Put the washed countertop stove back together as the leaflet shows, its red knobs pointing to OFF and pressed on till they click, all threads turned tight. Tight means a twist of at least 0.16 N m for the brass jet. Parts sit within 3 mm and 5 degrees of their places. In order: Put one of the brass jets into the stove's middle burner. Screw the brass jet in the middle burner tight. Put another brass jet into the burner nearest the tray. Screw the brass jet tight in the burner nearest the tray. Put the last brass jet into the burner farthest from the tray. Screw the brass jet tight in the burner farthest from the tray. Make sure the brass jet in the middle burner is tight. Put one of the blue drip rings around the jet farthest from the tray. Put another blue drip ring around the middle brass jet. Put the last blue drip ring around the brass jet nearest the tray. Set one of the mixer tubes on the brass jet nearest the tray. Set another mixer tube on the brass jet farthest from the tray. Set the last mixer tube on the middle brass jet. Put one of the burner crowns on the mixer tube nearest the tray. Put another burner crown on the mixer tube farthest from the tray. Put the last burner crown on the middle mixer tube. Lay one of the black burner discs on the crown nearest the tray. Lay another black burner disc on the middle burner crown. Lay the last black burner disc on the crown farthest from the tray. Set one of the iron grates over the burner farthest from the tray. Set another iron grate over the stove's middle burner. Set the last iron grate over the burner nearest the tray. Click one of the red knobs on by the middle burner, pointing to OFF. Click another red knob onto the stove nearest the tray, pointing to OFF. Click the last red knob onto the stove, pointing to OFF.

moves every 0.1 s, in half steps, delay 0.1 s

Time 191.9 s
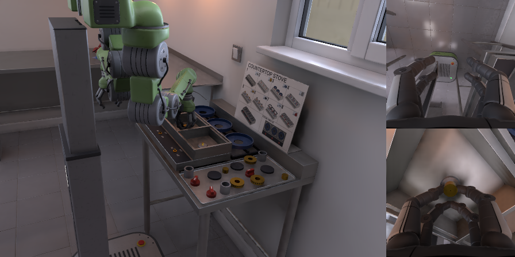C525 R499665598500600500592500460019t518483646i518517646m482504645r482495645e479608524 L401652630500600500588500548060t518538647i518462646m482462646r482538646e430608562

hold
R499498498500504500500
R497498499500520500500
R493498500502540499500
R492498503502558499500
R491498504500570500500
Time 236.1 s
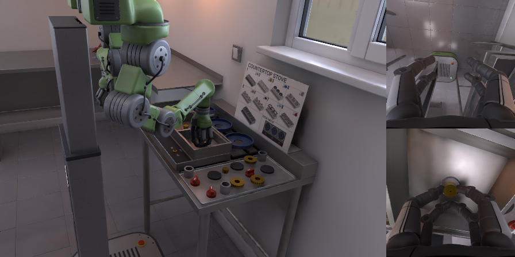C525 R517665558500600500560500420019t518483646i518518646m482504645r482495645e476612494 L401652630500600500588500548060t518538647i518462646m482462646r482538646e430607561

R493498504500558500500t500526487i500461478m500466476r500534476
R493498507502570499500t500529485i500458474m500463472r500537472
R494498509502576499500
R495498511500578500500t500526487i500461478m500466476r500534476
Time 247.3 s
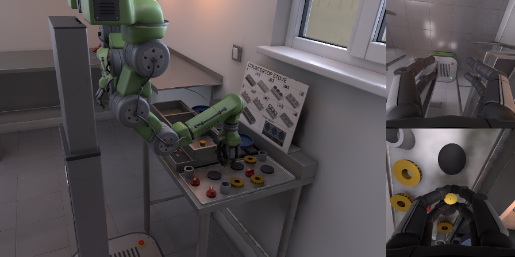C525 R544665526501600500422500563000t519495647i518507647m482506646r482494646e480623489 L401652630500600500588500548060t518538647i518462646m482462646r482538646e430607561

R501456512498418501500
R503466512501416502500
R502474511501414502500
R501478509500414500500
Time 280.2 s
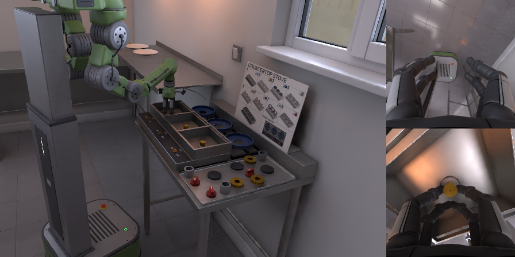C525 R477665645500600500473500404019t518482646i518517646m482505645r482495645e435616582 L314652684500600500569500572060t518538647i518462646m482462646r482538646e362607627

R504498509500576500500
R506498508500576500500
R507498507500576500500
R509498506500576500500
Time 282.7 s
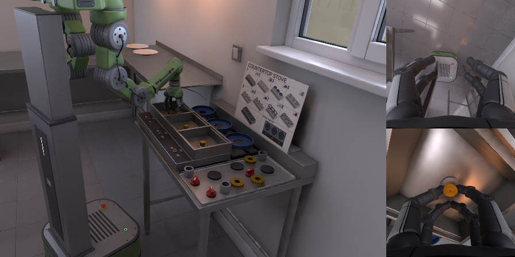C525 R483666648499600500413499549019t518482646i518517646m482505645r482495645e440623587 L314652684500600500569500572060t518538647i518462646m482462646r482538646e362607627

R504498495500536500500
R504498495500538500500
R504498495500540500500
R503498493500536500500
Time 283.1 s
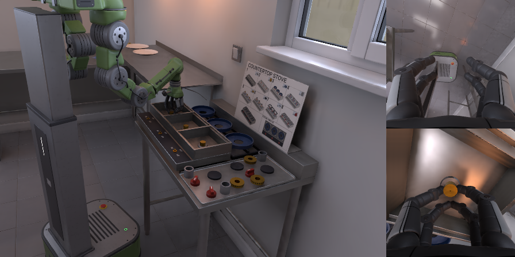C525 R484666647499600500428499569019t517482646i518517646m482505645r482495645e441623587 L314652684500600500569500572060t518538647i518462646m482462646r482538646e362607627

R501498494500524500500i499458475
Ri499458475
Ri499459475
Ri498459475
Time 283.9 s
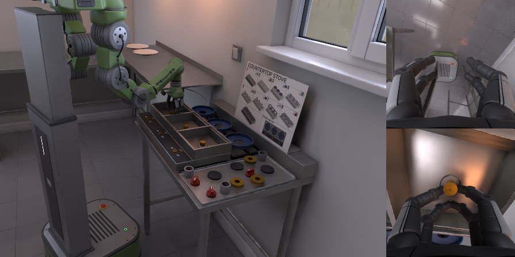C525 R485666647500600501442499582018t517483645i518517646m482505645r482495645e440624587 L314652684500600500569500572060t518538647i518462646m482462646r482538646e362607628

R497500492498526501500i498459475
R498500494500516500500i498459475
Ri498459475
R498500497500502500500i497459475
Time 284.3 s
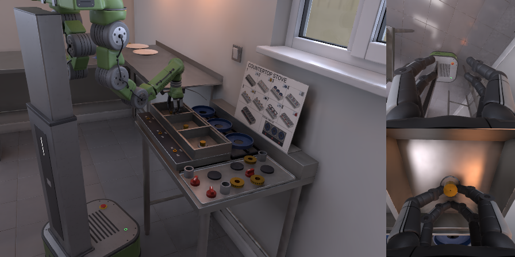C525 R485666646500600501454499589018t517483645i518517646m482505645r482495645e440625587 L314652684500600500569500572060t518538647i518462646m482462646r482538646e362607627

Ri497459475
Rt501522490i498467483m500470481r500530481
Rt500508497i499488496m500489495r500511495
Rt500499500i500500501m500501500r500499500
Rt500499500i500501500
Rt500498500i500501500m500501500r500499500
Ri500502499m500501499r500499499
Rt501494500i500505500m500507500r500493500
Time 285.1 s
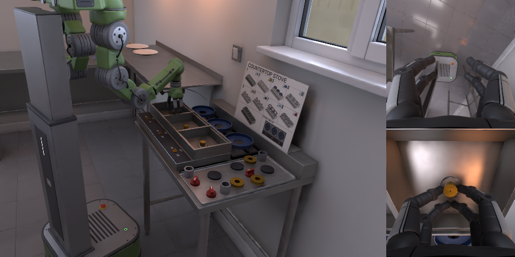C525 R485666646500600500455500589024t517480646i518520646m482507646r482493646e440625587 L314652684500600500569500572060t518538647i518462646m482462646r482538646e362607627

Rt501492500i500508500m500515500r500485500
Ri500509500m500515501r500485501
Rt501498501i500504500m500512501r500488501
Rt501502501i500499500
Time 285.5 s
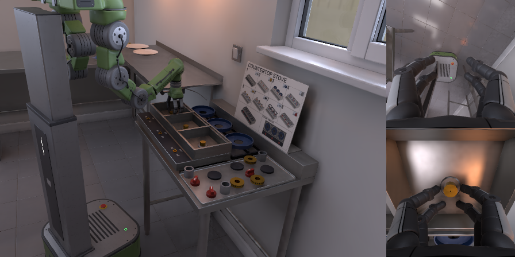C525 R485666646500600500455500589040t518472646i518528646m482522646r482479646e440625587 L314652684500600500569500572060t518538647i518462646m482462646r482538646e362607627

Rt500503500i500497500
hold
Rt500501500
R499498498
hold
R499496498
R499486498
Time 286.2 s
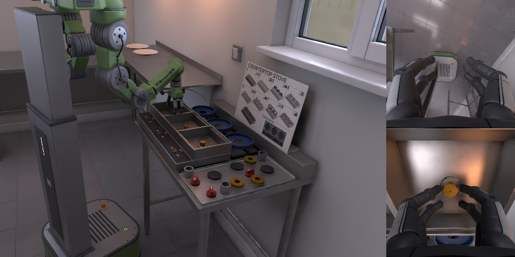C525 R485665646500600500455500589034t518475647i518525646m482524646r482476646e440624587 L314652684500600500569500572060t518538647i518462646m482462646r482538646e362607627

R501472497
R505452489
R509438474
R522438450
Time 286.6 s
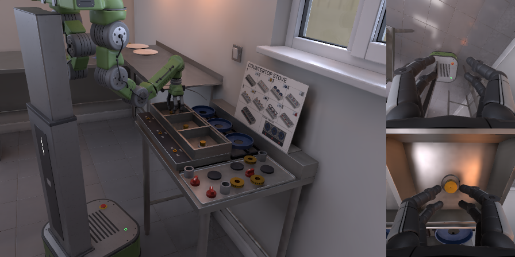C525 R486658645500600501455499589034t518475647i518525646m482524646r482476646e441620586 L314652684500600500569500572060t518538647i518462646m482462646r482538646e362607627

R533450427
R541468410
R545484402
R548500398
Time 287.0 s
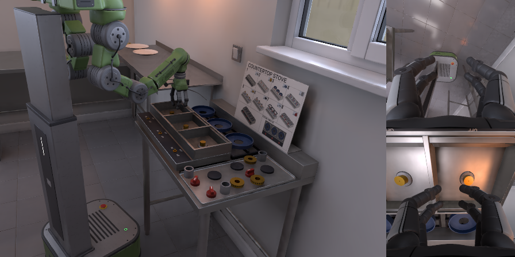C525 R493650630500600501455499589034t518475647i518525646m482524646r482476646e441615579 L314652684500600500569500572060t518538647i518462646m482462646r482538646e362607627

R546512400
R542530407
R537546418
R527558443497500499500
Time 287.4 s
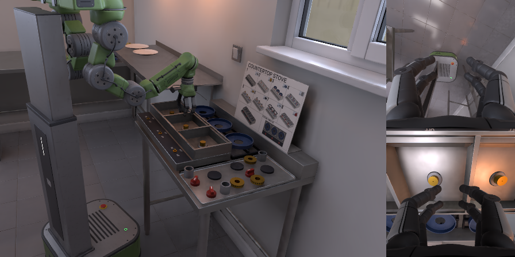C525 R502653610499600501455499589034t518475647i518525646m482524646r482476646e440618573 L314652684500600500569500572060t518538647i518462646m482462646r482538646e362607627

R515560468
R506548487
R499530496
R497514499
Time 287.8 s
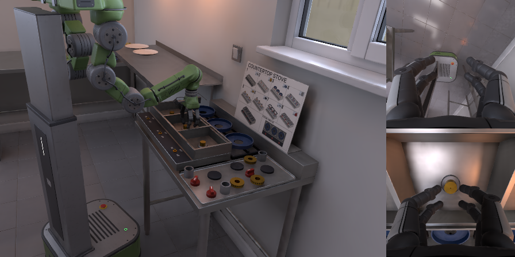C525 R505664604499600500455500589034t518475647i518525646m482524646r482476646e439624571 L314652684500600500569500572060t518538647i518462646m482462646r482538646e362607627

hold
hold
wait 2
Rt500503500i500498500m500498500r500502500
Rt500505500i500496500m500495500r500505500
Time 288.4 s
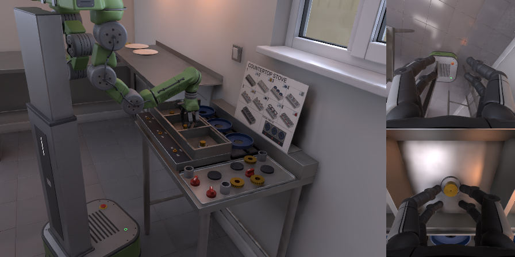C525 R505666604500600500455500589033t518476647i518525646m482524646r482476646e439624571 L314652684500600500569500572060t518538647i518462646m482462646r482538646e362607627

R500498500t500505500
Rt500505500i500496500m500495500r500504500
Rt500505500i500496500m500495500r500505500
Rt500501500i500496500m500495500
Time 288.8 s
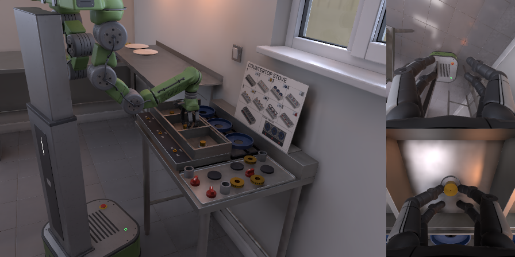C525 R505665604500600500455500589024t518481647i518521647m482518647r482482646e439624571 L314652684500600500569500572060t518538647i518462646m482462646r482538646e362607627

Ri500501500m500495500r500504500
Ri500501500m500495500r500505500
Rm500495500
Rm500495500r500505500
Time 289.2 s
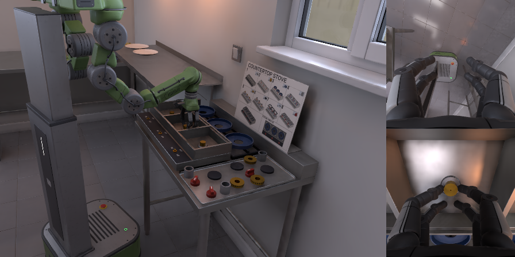C525 R505665604500600500455500589025t518480647i518522647m482513647r482486646e439624571 L314652684500600500569500572060t518538647i518462646m482462646r482538646e362607627

Rm500495500r500505500
Rm500495500r500505500
Rm500495500r500505500
Rm500495500r500505500
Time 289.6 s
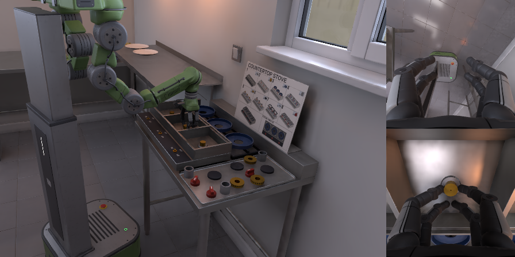C525 R505665604500600500455500589025t518480647i518522647m482507647r482492647e439624571 L314652684500600500569500572060t518538647i518462646m482462646r482538646e362607627

Rt500507498i500492498m500493497r500507497
Rt500518493i500475490m500477487r500522487
Rt500529485i500461479m500465473r500535474
Rt500531483i500459475m500462470r500538471
Rt500531483i500458475m500462470r500538471
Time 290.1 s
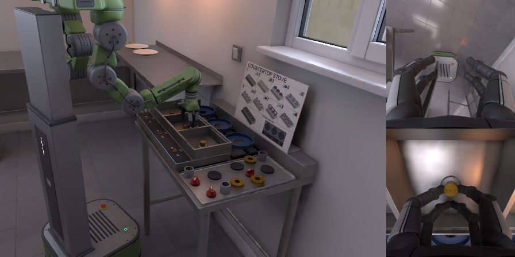C525 R505666604500600500455500589019t519483646i518519646m482504645r482495645e439624571 L314652684500600500569500572060t518538647i518462646m482462646r482538646e362607627

Ri500459475m500462471
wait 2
R497498499500504500500
R498498497500520500500
R498498494500538500500
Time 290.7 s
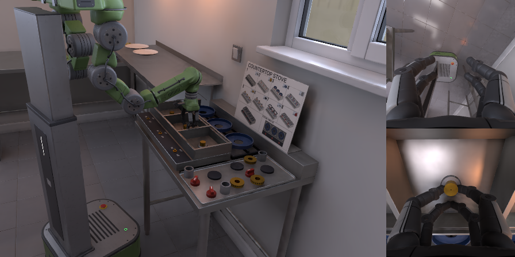C525 R505666604500600500460500591019t518483646i518519646m482504645r482495645e439624571 L314652684500600500569500572060t518538647i518462646m482462646r482538646e362607627

R500498493500550500500
R500498493500556500500
R499498491500558500500
R499498491500554500500
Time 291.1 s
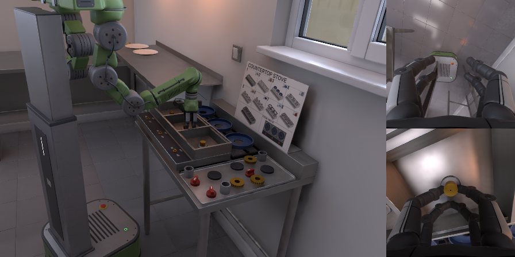C525 R505666602500600500495500600018t517483646i518518645m482504645r482495645e439626571 L314652684500600500569500572060t518538647i518462646m482462646r482538646e362607627

R498498501500496500500
R498498504
hold
hold
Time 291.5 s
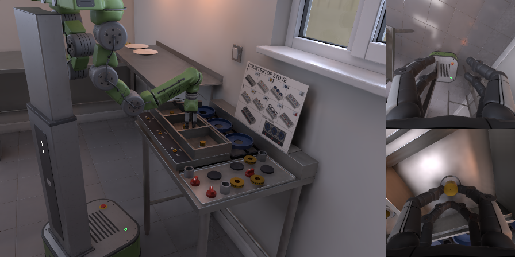C525 R506666602500600500493500600018t518484646i518518645m482504645r482495645e439626571 L314652684500600500569500572060t518538647i518462646m482462646r482538646e362607627

hold
R496498498500516500500
R497498495500530500500
R497498495500536500500
R496498493500538500500
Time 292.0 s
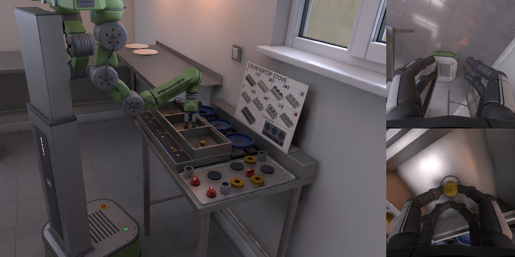C525 R506665602500600500509500600018t517484646i518518645m482504645r482495645e439626571 L314652684500600500569500572060t518538647i518462646m482462646r482538646e362607627

R494500494500540500500i499460476
R492498496500536500500e496498498
R492498498501524502500i499461477e497496499
Ri499461477
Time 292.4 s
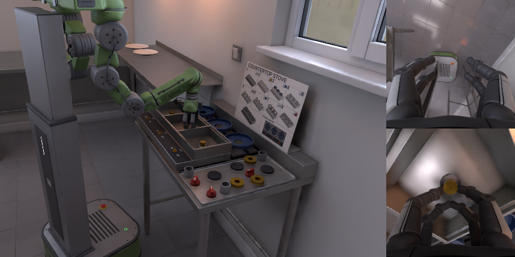C525 R506666600500600500531500595017t517484646i518517645m482504645r482495645e439626571 L314651684500600500569500572060t518538647i518462646m482462646r482538646e362607627

Ri498461477
Ri498461477
R491498501500502500500i498461477
R490498499500512500500i498461477
R490498499500522500500i498461477
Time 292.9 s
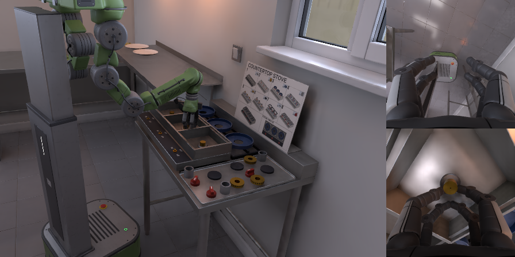C525 R506666600500600500533500594017t516485646i518518645m482504645r482495645e439627570 L314652684500600500569500572060t518538647i518462646m482462646r482538646e362607627

R490498499501528502500t503529484i497461477
R487498499501528502500i497461477
R485498503501518502500
hold
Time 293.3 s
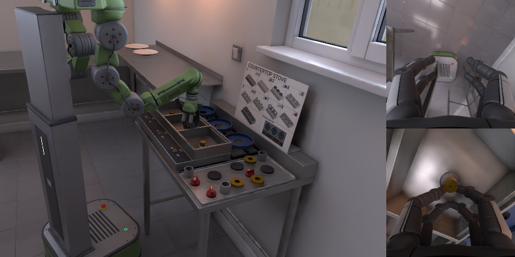C525 R507666599501600500550500587013t517486645i518516645m482504645r482495645e439627570 L314651684500600500569500572060t518538647i518462646m482462646r482538646e362607627

hold
hold
R496496501500500500500
hold
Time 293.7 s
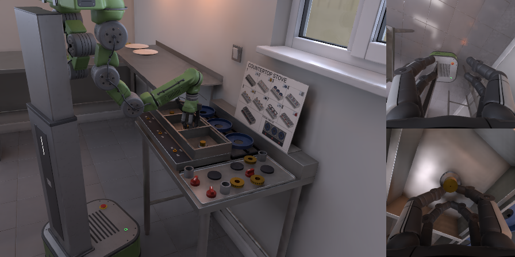C525 R507666599501600499551500586012t518487645i518515645m482504645r482495645e439627570 L314652684500600500569500572060t518538647i518462646m482462646r482538646e362607628

hold
hold
Rt501519489i500468479m500460470r500539471
R481498511i500473482r500540471
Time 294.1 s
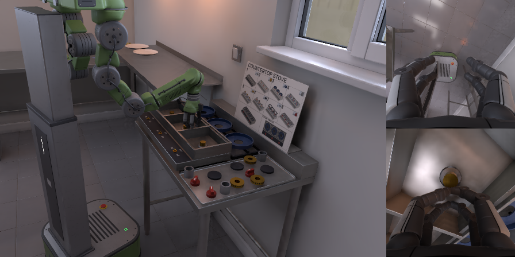C525 R508665597502600499551500586000t518496641i518502640m482504645r482495645e439627570 L314651684500600500569500572060t518538647i518462646m482462646r482538646e362607628

Rt500517489i500477484m500461470r500539471
Rr500539470
R480500513t500516489i500479485m500464471r500537472
R477500516t500505495i500491494m500479485r500521485
R472502519503500505500t500488502i500513504m500507498r500494498
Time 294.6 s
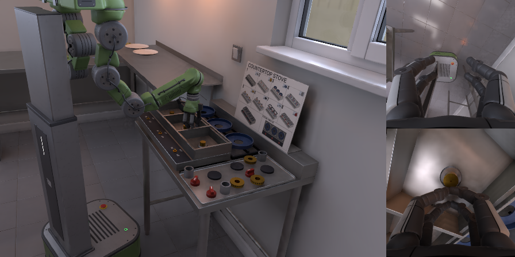C525 R508665597502600498551500586000t518494643i518502640m482504645r482495645e439627570 L314651684500600500569500572060t518538647i518462646m482462646r482538646e362607628

Rt501478504i500526507m500523501r500477501
Rt501480503i500530507m500524502r500477502
Rt500488502i500533508m500519503
Ri500535508m500508501r500493501
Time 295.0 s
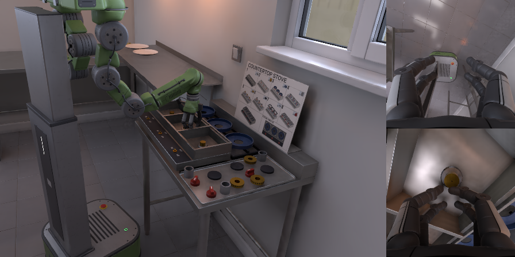C525 R508665597502600498552501586017t519472646i518506640m482526646r482474646e439627570 L314651683500600500569500572060t518538647i518462646m482462646r482538646e362607628

Rt500501500i500537508m500501500
Ri500540508r500501500
Rt500502500i500543508m500499500
Ri500547507m500499500
Ri500550506m500498500r500501500
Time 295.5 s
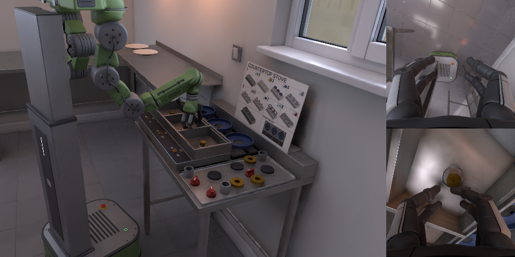C525 R507665596502600498552501586017t518474646i518508641m482527647r482473646e439627570 L314651683500600500569500572060t518538647i518462646m482462646r482538646e362607628

Ri500553505r500501500e494494499 Le504502495
Ri500556504
Rt500501500i500558503m500499500r500502500
R479504531i500557503
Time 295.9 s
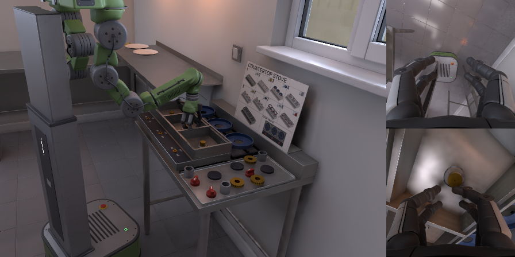C525 R506665598500600500551500586039t518474646i518530647m482525646r482474646e438626570 L314651683500600501569500572060t518538647i518462646m482462646r482538646e362608628

R489500517i500524500
R499484503i500477500
R503470498i500465501
R507452510503498501500i500471499
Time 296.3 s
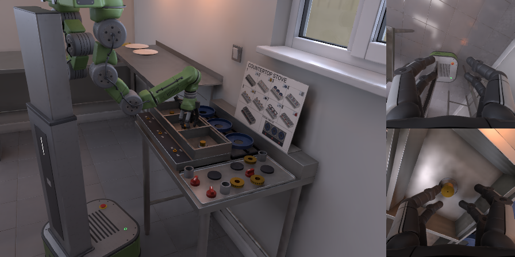C525 R505661602500600500551500586044t518475646i518535648m482525646r482476646e439625571 L313652684500600500569500572060t518538647i518462646m482462646r482538646e362607628

R512444535501496502500i500484499
R521450570500494500500
R524462597500492500500t500495500i500503500m500505500r500494500
R527476609500492500500t500489500i500510500m500511500r500489500
